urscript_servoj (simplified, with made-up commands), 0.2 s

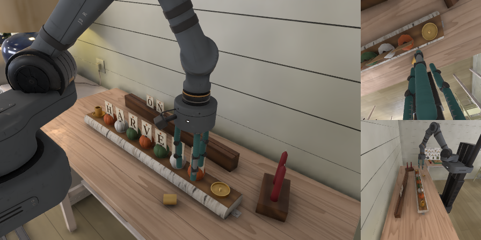R joints -28 72 32 121 -7 31 -72, 430 -143 138, 0 1 -100, 34 -94 -1, 54. Torso joints 844. Base. Camera 22 -456 570, 66 57 -49, 67 -74 3
servoj([-0.4944, 1.2545, 0.5632, 2.1097, -0.1265, 0.5477, -1.2573])
rq_move(148)
set_torso([0.844])
set_base([0.000, 0.000, 0.0000])

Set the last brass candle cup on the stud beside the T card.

servoj([-0.5735, 1.3396, 0.5763, 2.1932, -0.1041, 0.4420, -1.3758])
set_torso([0.843])
set_base([0.000, 0.000, 0.0001])
